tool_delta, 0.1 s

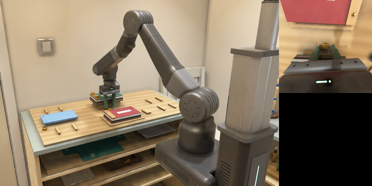R -167 503 1330, -2 100 3, -78 0 -62, 40. Base. Camera 550, 0 31 95, 100 -1 0

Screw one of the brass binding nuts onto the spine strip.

R498500511500504500500 B500500500
